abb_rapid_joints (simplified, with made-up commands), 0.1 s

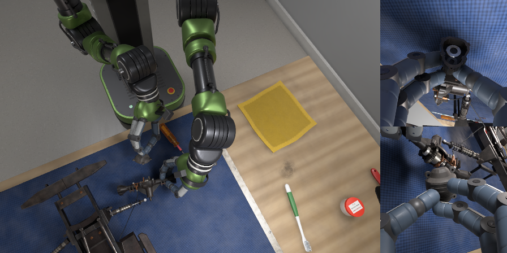R joints -17 12 112 -9 -90 70, 649 -170 75, 74 -52 -43, -1 -64 76, 0, tips 0 -13 142, 12 12 142, -12 -5 136. L joints -20 59 36 20 -59 -162, 741 -137 51, -24 -47 -85, 97 -19 -17, 6, tips 0 18 143, 12 -8 144, -12 -3 145. Torso joints 546. Camera 847 -165 722, -30 21 -93, 44 90 6
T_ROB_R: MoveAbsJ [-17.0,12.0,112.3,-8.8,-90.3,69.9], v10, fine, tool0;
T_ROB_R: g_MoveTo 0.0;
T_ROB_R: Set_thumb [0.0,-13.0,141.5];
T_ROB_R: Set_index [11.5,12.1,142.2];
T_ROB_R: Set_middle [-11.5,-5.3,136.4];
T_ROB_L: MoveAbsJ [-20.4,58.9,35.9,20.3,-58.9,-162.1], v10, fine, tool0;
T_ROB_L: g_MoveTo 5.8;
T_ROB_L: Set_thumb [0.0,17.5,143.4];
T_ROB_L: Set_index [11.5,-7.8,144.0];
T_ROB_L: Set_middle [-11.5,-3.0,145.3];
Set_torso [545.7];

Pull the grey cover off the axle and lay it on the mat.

T_ROB_R: MoveAbsJ [-16.3,18.0,108.9,-4.5,-95.6,89.4], v300, fine, tool0;
T_ROB_R: Set_thumb [0.0,14.8,123.2];
T_ROB_R: Set_index [11.5,-8.4,133.1];
T_ROB_R: Set_middle [-11.5,-7.7,135.2];
T_ROB_L: MoveAbsJ [-20.9,55.9,40.2,18.6,-57.5,-160.9], v200, fine, tool0;
T_ROB_L: g_MoveTo 0.0;
T_ROB_L: Set_thumb [0.0,-14.6,125.4];
T_ROB_L: Set_index [11.5,22.0,125.2];
T_ROB_L: Set_middle [-11.5,21.3,129.4];
